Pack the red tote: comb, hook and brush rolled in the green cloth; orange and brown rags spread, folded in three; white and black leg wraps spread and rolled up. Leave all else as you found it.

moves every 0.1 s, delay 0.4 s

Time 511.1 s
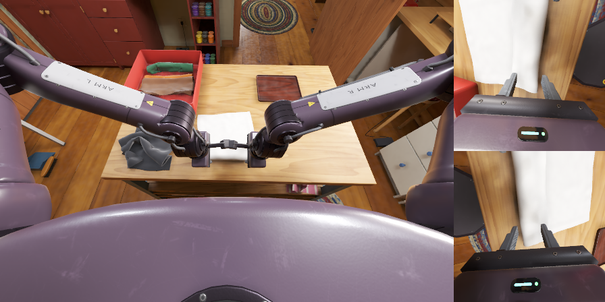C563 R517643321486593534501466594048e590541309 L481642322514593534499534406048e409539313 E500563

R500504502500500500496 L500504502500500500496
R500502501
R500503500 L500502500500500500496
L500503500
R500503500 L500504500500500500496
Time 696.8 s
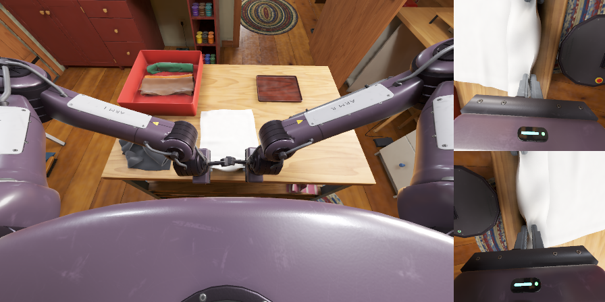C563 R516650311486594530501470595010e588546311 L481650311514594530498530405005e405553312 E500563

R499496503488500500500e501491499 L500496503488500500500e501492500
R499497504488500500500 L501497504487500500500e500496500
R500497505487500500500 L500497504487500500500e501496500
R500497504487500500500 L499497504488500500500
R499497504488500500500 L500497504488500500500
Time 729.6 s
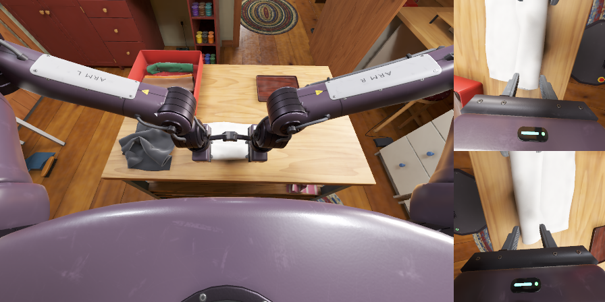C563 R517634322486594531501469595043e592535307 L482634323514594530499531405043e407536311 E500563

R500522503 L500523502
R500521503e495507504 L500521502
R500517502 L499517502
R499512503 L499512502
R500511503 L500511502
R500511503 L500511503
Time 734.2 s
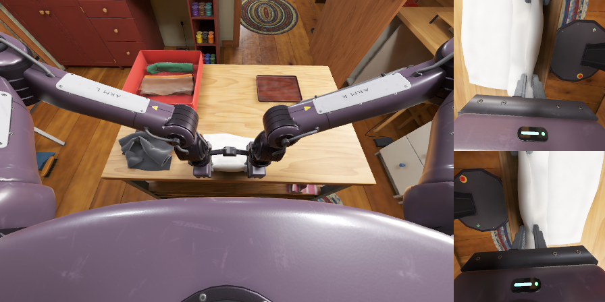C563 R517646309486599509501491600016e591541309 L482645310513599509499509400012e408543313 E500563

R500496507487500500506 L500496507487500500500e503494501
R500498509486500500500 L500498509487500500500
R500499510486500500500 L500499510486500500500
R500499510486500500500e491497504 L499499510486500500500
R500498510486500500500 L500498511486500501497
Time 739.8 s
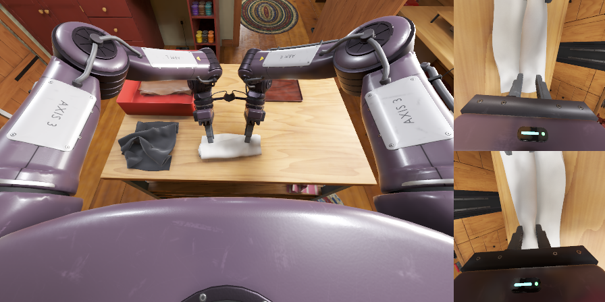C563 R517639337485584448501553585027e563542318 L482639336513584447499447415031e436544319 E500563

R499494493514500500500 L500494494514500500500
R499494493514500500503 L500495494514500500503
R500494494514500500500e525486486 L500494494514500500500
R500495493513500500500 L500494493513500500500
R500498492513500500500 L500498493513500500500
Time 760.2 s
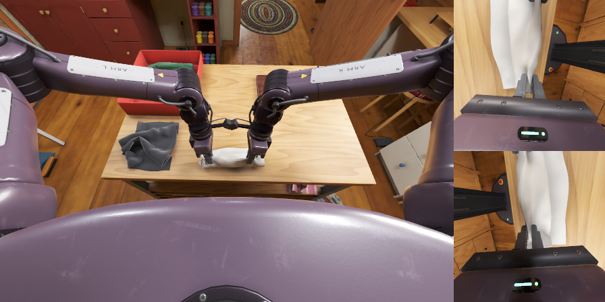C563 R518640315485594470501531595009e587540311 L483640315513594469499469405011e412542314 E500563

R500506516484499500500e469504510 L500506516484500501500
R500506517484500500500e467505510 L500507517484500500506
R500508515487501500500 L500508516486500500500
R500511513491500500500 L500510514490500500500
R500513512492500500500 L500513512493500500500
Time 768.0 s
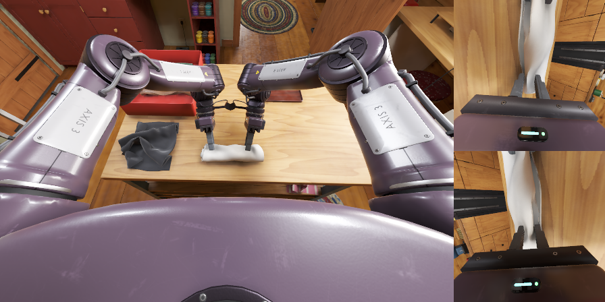C563 R518645329485575436501565576026e556549319 L483645330513575435499435424022e445550320 E500563

R500488507514500500500 L500488508513500500500
R500489506514500500512 L500489506513500500512
R500493503512500500500 L500492502513500500500
R499496499512500499512 L500496498512500500512
R499496497512500500500 L500498497511500499500
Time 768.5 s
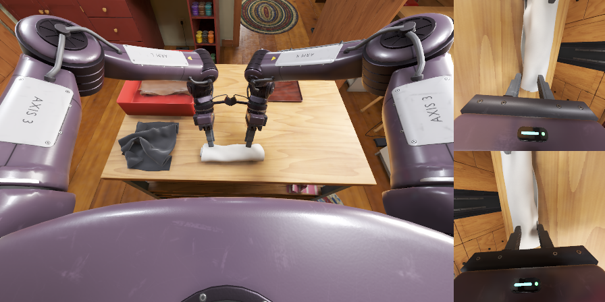C563 R518639333485588454501547588034e571542316 L483639333513588454499453412034e430543319 E500563

R500496496512500500512 L500497497511500499512
R500497496511500500500 L501496497512500500500
R499497496511500500515 L500497496512500500515
R500499496511500500500 L500499495511500500500
R500501496511500500515 L500501495511500500515
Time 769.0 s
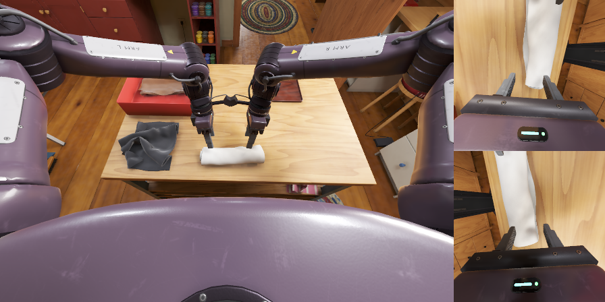C563 R518635332486596477502524597070e583537312 L483635332514596476499476403070e417538315 E500563

R500502495511500500500 L500502495511500500500
R499502495510500500500 L500502495510500500500
R499502497506500500500 L500501497506500500500
R500502500502500500500
hold
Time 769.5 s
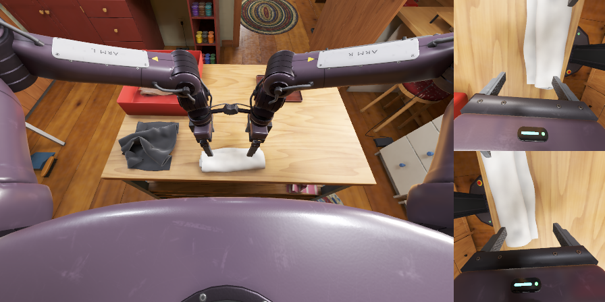C563 R518634328486599500502500600099e590535308 L483634329514599500499500400099e410536312 E500563

hold
hold
L500502501
L500503501
hold
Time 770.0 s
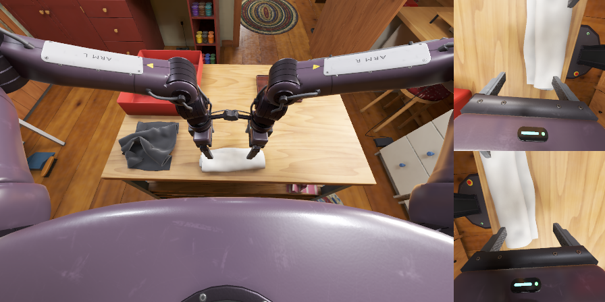C563 R518634328486599504502496600099e591535307 L483634328514599503499504400099e408536311 E500563

hold
hold
R502502493503500500496 L501503491503500500496
R503503485506500500500e509494493 L503503481506500500500
R504503482508500500500 L503502477508500500500
R504502483508500500500 L503502478508500500496
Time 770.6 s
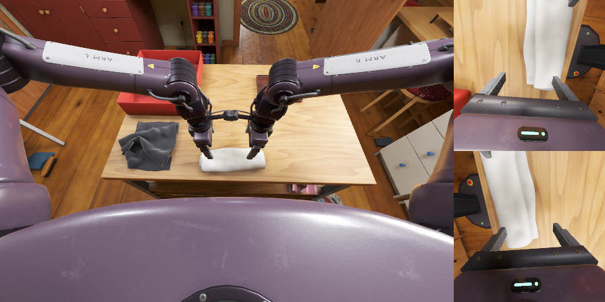C563 R518634328486599504502496600099e591535307 L483634328514599503499503400099e408536312 E500563

R504503483507500500496 L503504479507500500496
R503503485506500500500 L503504481506500500496e508495503
R502503491504500500496 L501503489504500500496
L500501498501500500496
R500502501500500500496 L500501502500500500496
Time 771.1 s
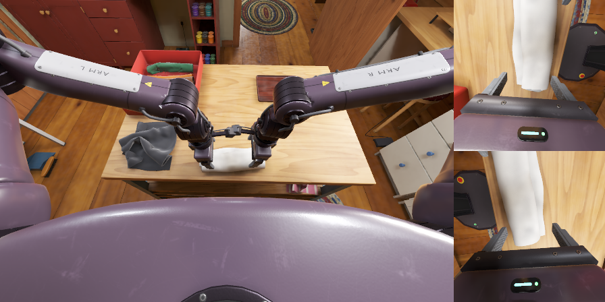C563 R520635318486597517502483598091e595535305 L485635316514598517499517402091e408537312 E500563

R499502502 L500502502500500500496
R499502501500500499496 L500502501500500500496
R500501501 L499502501500500500496
R500501501499500500496 L499502501500500500496
L500502501499500500496
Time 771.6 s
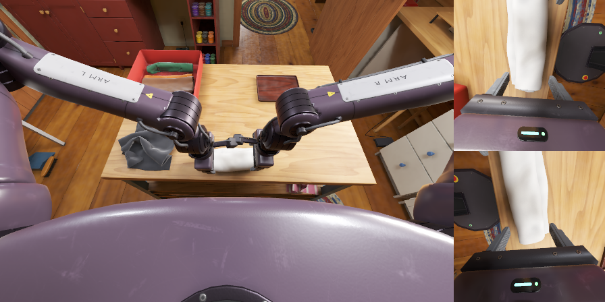C563 R520635316486597521502479598083e596535304 L485635313514597521499521402081e410536312 E500563

R500502502500500500496 L500501501499500500496
L500501502500500500496
R499502501500500500496 L500502502500500500496
L500502501500500500496
R500505499501500500496 L500505499501500500496
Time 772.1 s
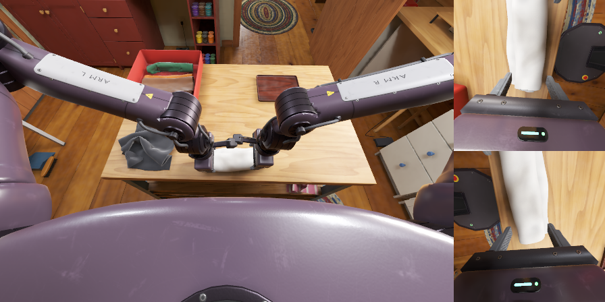C563 R520635316486597521502479598071e596535304 L485635313514597520499520402071e410536312 E500563

R500512496504500500500 L500512496504500500496
R500518493506500500496 L500518492506500500496
R500520492507500500500 L500520491507500500496
R500518494505500500496e493508506 L499518494505500500496
R500514499 L500514499503500500496
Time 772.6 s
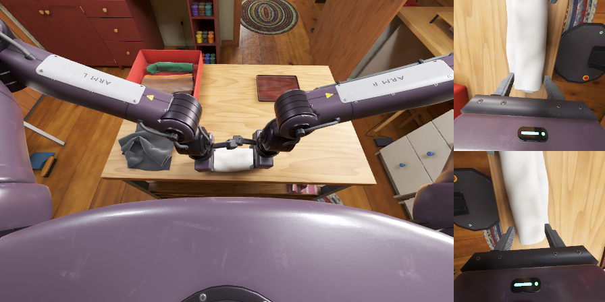C563 R520638314486596525502475597059e595537305 L485638311514596524499525403059e411537313 E500563

R500511502501500500496 L499512503501500500496
R500511503 L499511504500500500496
R500511503500500500496 L499511503499500500496
R500511503 L500511503499500500497
R500509503e501507500 L500509503500500500500
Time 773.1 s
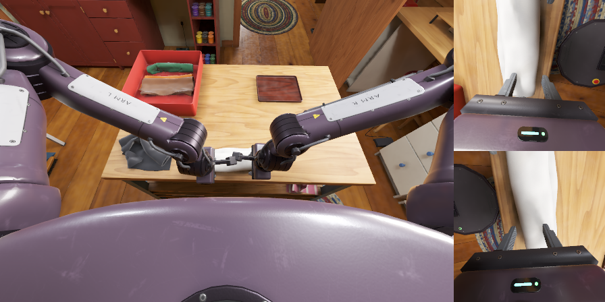C563 R520645312486594531502469595051e593542308 L485645309514594531499531405051e415543316 E500563

Re502506500
R500504502499500500496 L499504501500500500496
R500504501 L499504500
R500504499499500500496 L499504499499500500496
R500504498 L499504498
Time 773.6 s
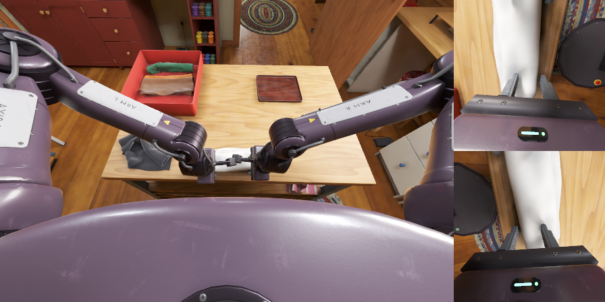C563 R520649313486594532501468595048e593546308 L485649310514594531499531405046e415546316 E500563

R500505497499500500496 L499505497499500500496
R500505497 L499505496
R501505496499500500496 L499505496498501501496
R501506496 L499506497
R501506497498500499496 L499506498498500500496
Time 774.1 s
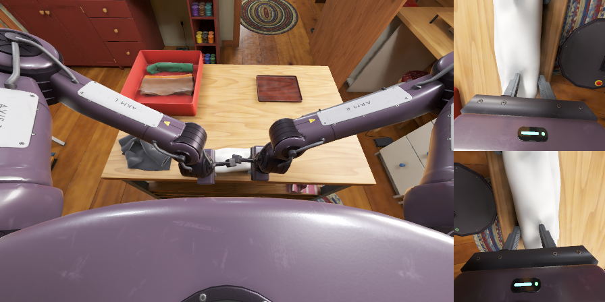C563 R520649313486594532501468595037e593546308 L485649310514594532499532405036e415546316 E500563

R500506497 L499506497
R500507496498500500496 L499507496498500500496
R501507496 L499507496
R501507496497500500496 L499507496498500500496
hold
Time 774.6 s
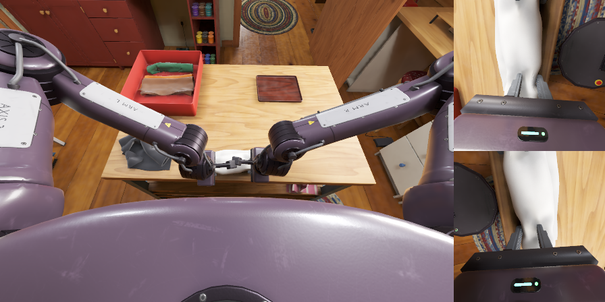C563 R520649312486593533501467594029e593547308 L485649309514594532499533405028e416547316 E500563

R501507497497500499496 L498507498497500501496
hold
L498508499498500500496
hold
R501507498498500500496
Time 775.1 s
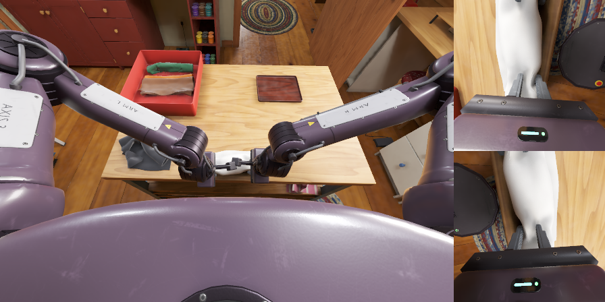C563 R520649311486593533502467594026e593547309 L485649308514594532499533406025e416547317 E500563

L498507499497500501500
L498507498497500501496
hold
R501507498497500500496
R501503499496500500500 L499503500497500500500e504496502
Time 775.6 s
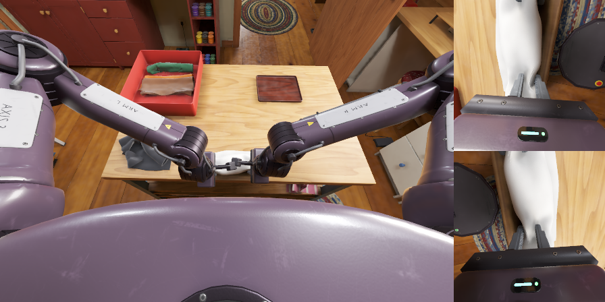C563 R520649311486593533502467594025e593547309 L485649308514594532499533406023e416547317 E500563

R501497499494500500500 L499497501495500500496
R501491499494500500496 L499491503493500500506
R501488501494500500496 L499488504494500500506
R500486502494500499496 L499486504495500501506
R500485502495500499500 L499485504495500500506
R500484504496500500496 L499484507496500500506
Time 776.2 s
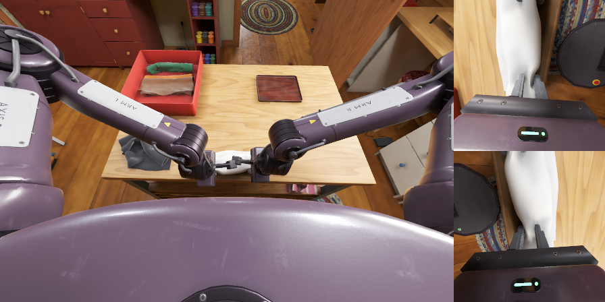C563 R520647310486595529502471596020e594544307 L485647308514595528499529404018e414544315 E500563

R500482507497500500500 L500482509498500500506
R500480508498500500496e504481494 L501480511498500500506
R500479508498500500500 L500479511
R500479508498500500496 L500479511499500500506e497481494
R500480509 L500480510498500500500
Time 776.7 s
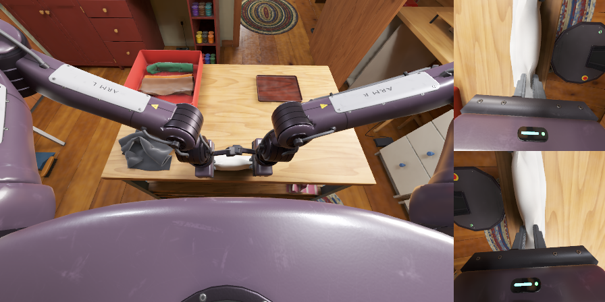C563 R520638311486597521502479598015e596538305 L485638310514597520499520402012e410537313 E500563

R498479514499500500500 L499479515
R496478521 L496478522
R495477525 L495478526
R495477526 L495477527
R495477526 L496477526
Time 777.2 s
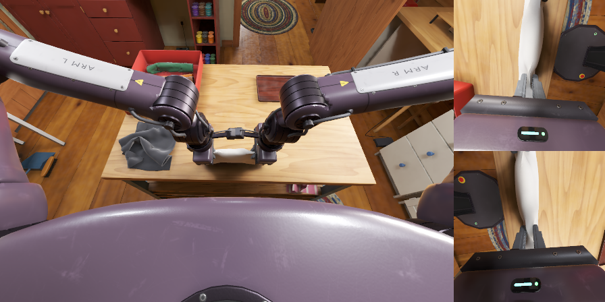C563 R520625315486597518501482598014e598531302 L485625315514598517499517402012e407530310 E500563

R495477526e495484497 L495477526e497484491
R495477526e494483497 L495477526
R495477527 L496477526
R495477527 L496477526
R495477526 L495477526
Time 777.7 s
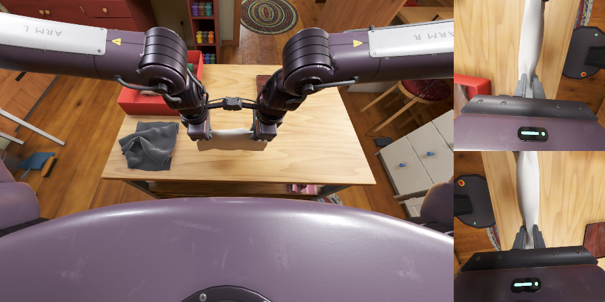C563 R518611328486597517501483598014e596524301 L483612329514598517499517401012e404524305 E500563

R497484519 L497484520
R498494509 L499494509
L500500502
R500501501
hold
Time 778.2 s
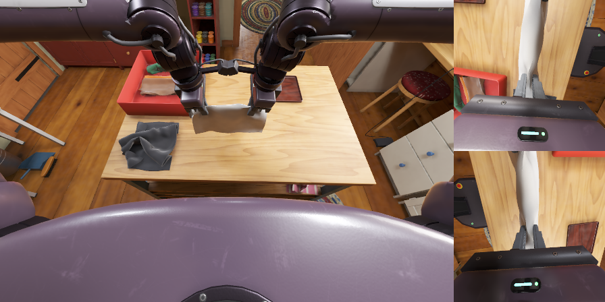C563 R516598342486597517502483598014e591519302 L480598342514598517499517402012e405519304 E500563

hold
hold
hold
hold
hold
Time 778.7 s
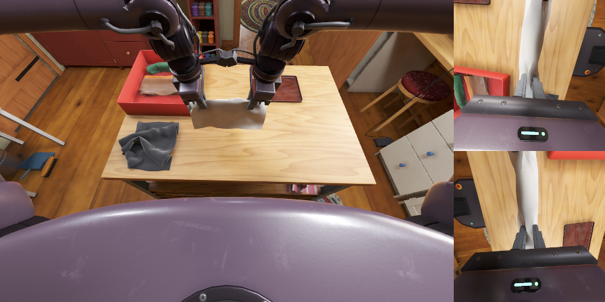C563 R515597343486597518501482598014e590519302 L480597343514598517499517402012e404519304 E500563

hold
hold
hold
hold
hold
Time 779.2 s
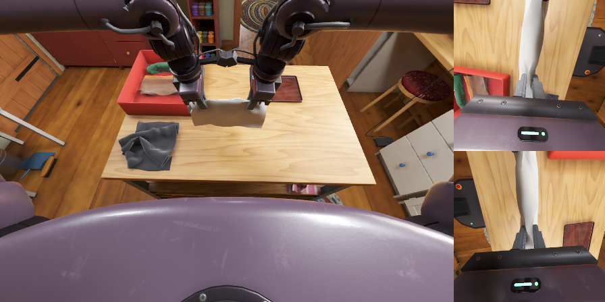C563 R515597343486597518501482598014e590519302 L480597343514598517499517402012e405519304 E500563

hold
hold
hold
hold
hold
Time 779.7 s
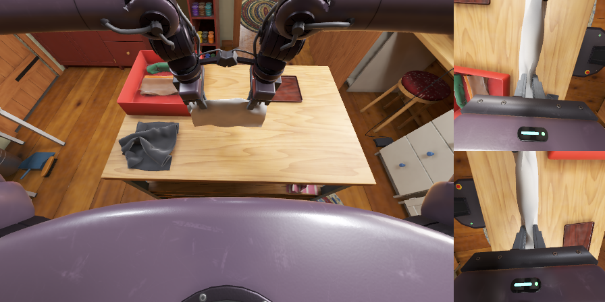C563 R516597343486597518501483598014e590519302 L480597343514598517499517402012e405519304 E500563

hold
hold
hold
hold
hold
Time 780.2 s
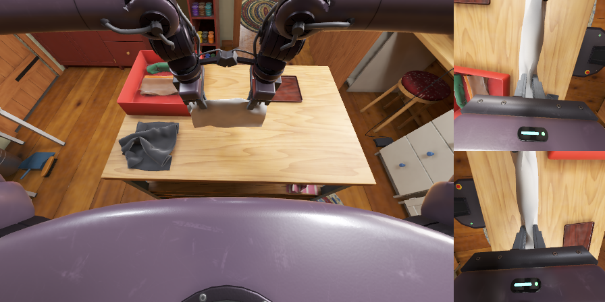C563 R516597343486597518501483598014e590519302 L480597343514598517499517402012e405519304 E500563

hold
hold
hold
hold
hold
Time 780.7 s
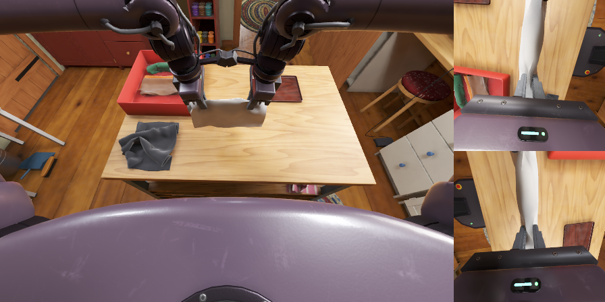C563 R515597343486597518501483598014e590519302 L480597343514598517499517402012e405519304 E500563

hold
hold
hold
hold
hold
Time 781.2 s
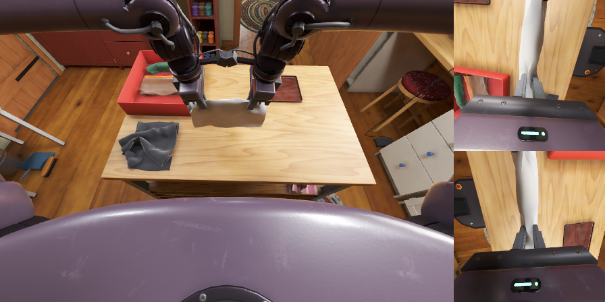C563 R515597343486597518501483598014e590519302 L480597343514598517499517402012e405519304 E500563

hold
hold
hold
B500502500
B500510500
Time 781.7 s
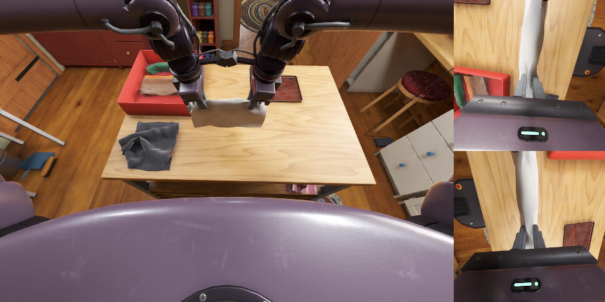C563 R515597343486597518501483598014e590519302 L480597343514598517499517402012e405519304 E500563

B500520500
B501531500
B501540500
B501548500
B500554500
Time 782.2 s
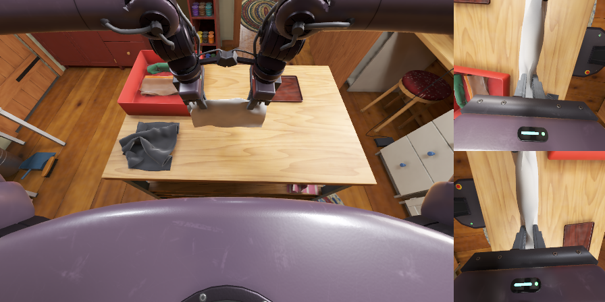C563 R515597343485597518502483598014e587519302 L479597343513598517499517402012e401519304 E500563

B501558499
B501560499
B501561499
B501559500
B501555500
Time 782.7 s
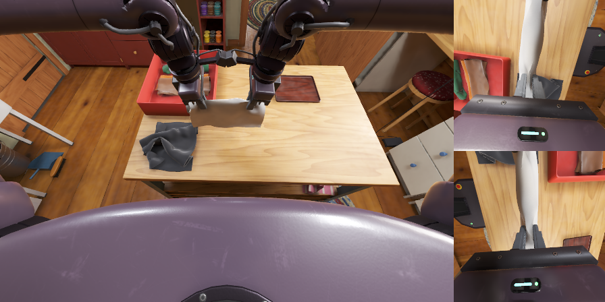C563 R516598341487598517501483599014e590518299 L481598341515598517499517401012e404518301 E500563

B501551500
B501545500
B500536500
B500526500
B500516500
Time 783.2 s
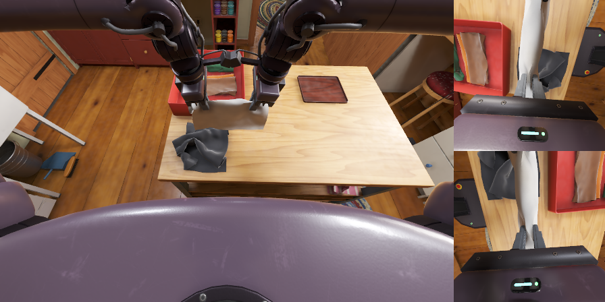C563 R518597340486597518501482598014e593519298 L483597340514597517499518402012e406518302 E500563

hold
hold
hold
hold
hold
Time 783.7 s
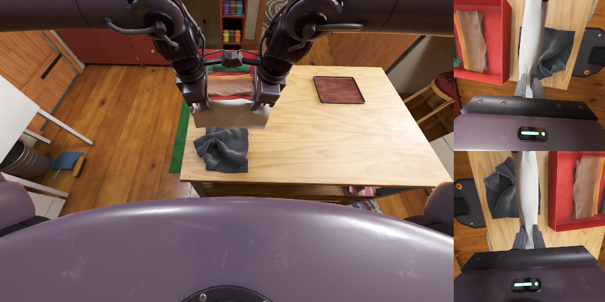C563 R519597340486597518501482598014e597519297 L483597340514597517499517402012e410518302 E500563

hold
hold
hold
hold
hold
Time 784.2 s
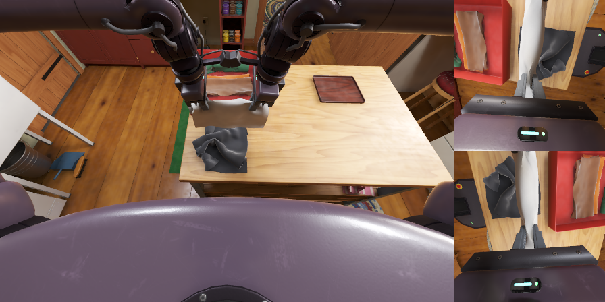C563 R518597340486597517501483598014e595519298 L482597340514598517499517402012e408518301 E500563

R500501501
hold
hold
hold
R502501520501500500500 L501501520501500500500
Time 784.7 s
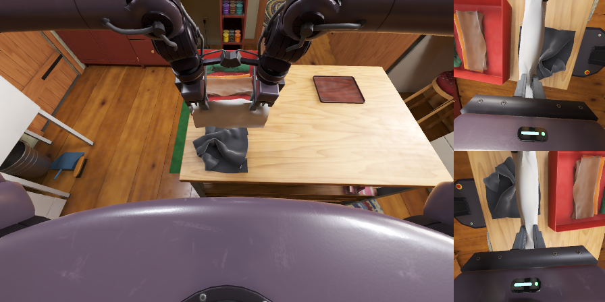C563 R518597340486597517501483598014e595519298 L482597340514598517499517402012e408518301 E500563

R502501539 L501501539
R501502546501500500500 L500502547501500500500
R502503546502500500500 L500501547502500500500
R502501544e477498511 L500500544503500500500e512499505
R502500543502500500500e474497511 L501499543
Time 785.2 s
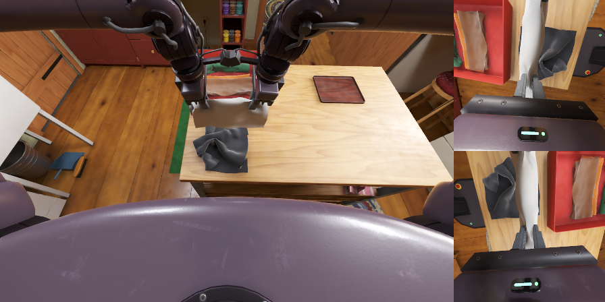C563 R518596346486597518501482598014e592519301 L482597346514597518499518402012e411519304 E500563

R502500544503500500500e473500511 L501499544503499501500
R502503544503500500500e472504512 L500502544
R502510538e474506511 L500509538502500500500
R502517530502500500500 L500517531502500500500
R501519526 L500520527503500501500
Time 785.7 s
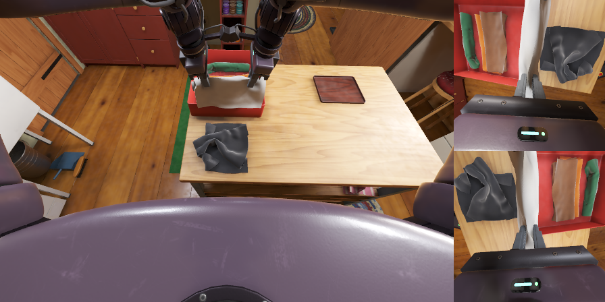C563 R518597370486597520501480598014e581520306 L482597370514597520499521402012e422519308 E500563

R502520525502500500500 L500520526
R502520526503500500500 L500520526502500500500
R502521525 L501521525502500500500
R502522518 L500521518
R502522510 L500522510
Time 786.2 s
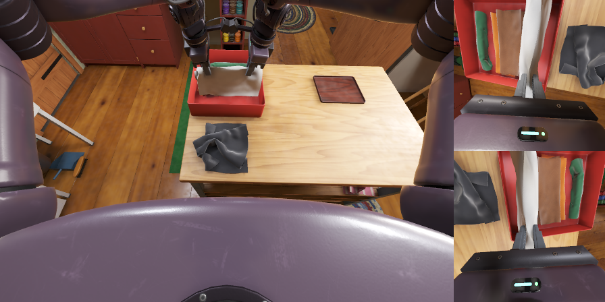C563 R518604389486596524501476597014e571526311 L482604389514596524499524403012e433526313 E500563

R502522506 L501522506
R502522505 L501522506
R502522505 L500522506
R502523505 L500522507
R502522506 L500522507
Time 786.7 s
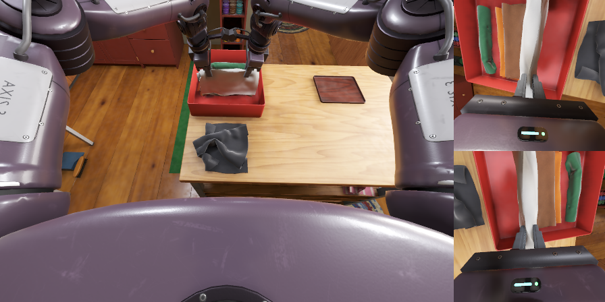C563 R518614397486596525500475597014e564534314 L482614397514596525499526403012e440534315 E500563

R501521505 L500521505
R502516499 L501516500499500500500
R502511494499500500500 L501511495
R502509492498500500500 L501509492498500501500
R502509491497500500500 L500508492497500501500
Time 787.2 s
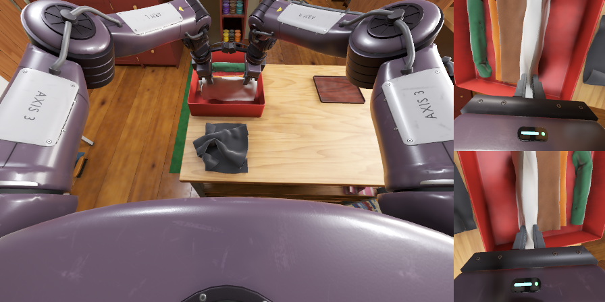C563 R518625399486596525500475597014e560542316 L482625399514596525499525403012e443542317 E500563

R502508491497500500500 L500508493
R501508492497501500500 L501508493498499500500
R501507491497501500500 L500508491497499500500
R502507489496500500500 L500507490496500500500
R502506489496500500500 L501506490496500500500
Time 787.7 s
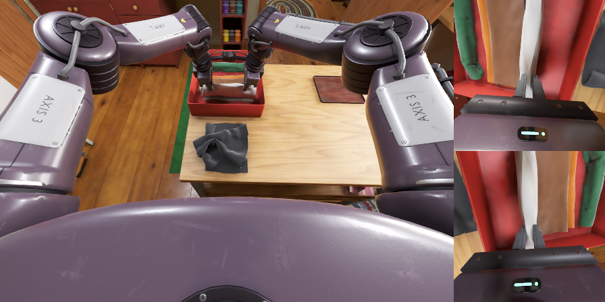C563 R518631396486596522500478597014e562543316 L482631396514597522499522403012e441543317 E500563

R502506490496500500500 L501506490495500500500
R502506489496500500500e494496499 L500506490495500500500
R501506489496500500500e495496500 L500506490496500501500e493496499
R501505490496500500500 L500506490496500501500
R502505490496500500500 L501505491496500500500
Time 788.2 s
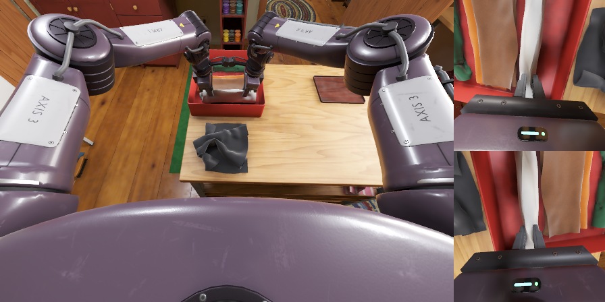C563 R518634390486598516501484599014e563544316 L482634390514598516500517401011e440544317 E500563

R502504494 L501504495497500500500
hold
R501502500499500500500
hold
hold
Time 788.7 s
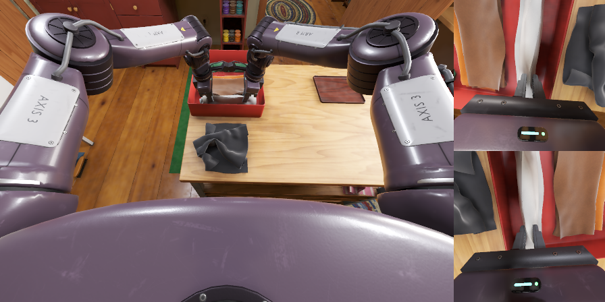C563 R518636384486599510501490600014e564543316 L482636384514599509499510400011e439543317 E500563

hold
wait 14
R502501498 L501501498
R501501496 L501501496
R501501495 L501501495
R502502495 L501502495
